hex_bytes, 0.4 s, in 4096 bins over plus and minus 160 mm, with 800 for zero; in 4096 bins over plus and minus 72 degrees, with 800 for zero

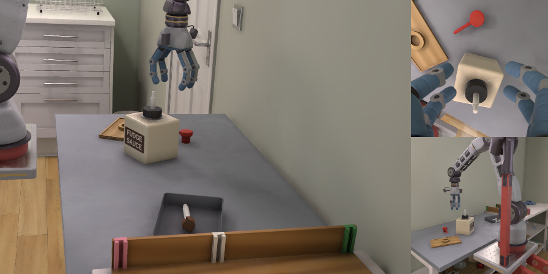R -58 401 1597, 0 100 0, 83 0 -56, 66, tips 18 -41 147, 18 41 146, -18 42 147, -18 -42 147. Camera 600, 2 33 94, 100 -7 0

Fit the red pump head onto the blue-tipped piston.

9D08508B27F67FE639796800800800800800800800800800800800800
